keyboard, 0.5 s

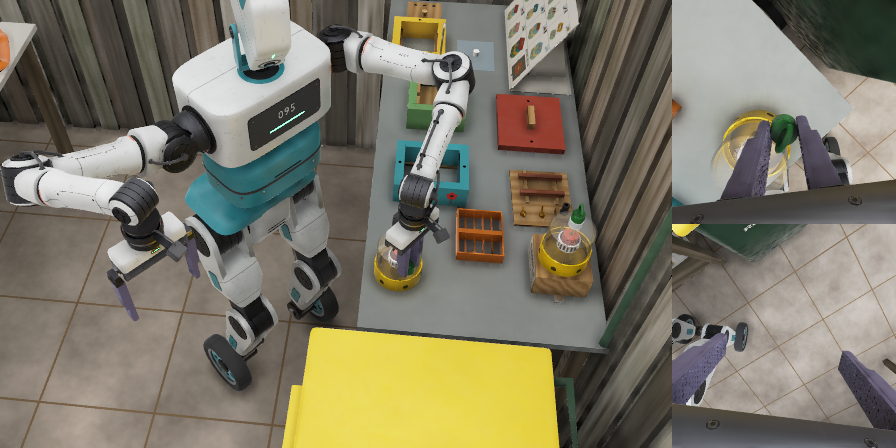R -329 1159 777, 0 100 0, -73 0 -68, 128. L 159 1395 1003, 0 100 0, -68 0 -73, 29. Base. Camera 1549, 0 78 63, 100 1 0

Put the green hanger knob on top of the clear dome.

L> a6 r33 w59 q17 x10
